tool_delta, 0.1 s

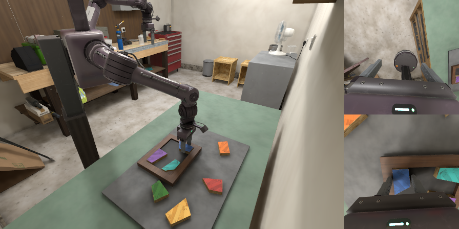R 64 586 646, 0 100 0, -52 0 -85, 54. L -171 204 1344, 0 100 0, 55 0 -83, 110. Base. Camera 638, -1 53 85, 100 1 0

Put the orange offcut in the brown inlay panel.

R503498486500500499500 L500500500500500500500 B500500500
